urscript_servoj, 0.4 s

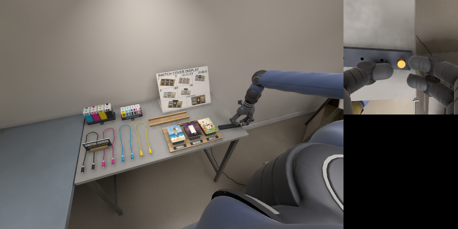R joints 99 94 -120 96 -69 -3 -157, 464 -823 883, 1 0 -100, -38 -93 0, 20, tips 0 -22 159, 15 20 160, -15 20 160. Torso joints 814. Base. Head -32 43. Camera 123 -55 1635, 62 -38 -69, -53 -85 0
servoj([1.7311, 1.6488, -2.0934, 1.6715, -1.2013, -0.0544, -2.7397])
rq_move(221)
set_thumb([0.000, -0.022, 0.159])
set_index([0.015, 0.020, 0.160])
set_middle([-0.015, 0.020, 0.160])
set_torso([0.814])
set_base([0.000, 0.000, 0.0000])
set_head([-0.5572, 0.7503])

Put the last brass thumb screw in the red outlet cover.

servoj([1.7190, 1.6444, -2.1000, 1.6674, -1.1843, -0.0524, -2.7398])
rq_move(222)
set_base([0.000, 0.000, 0.0001])
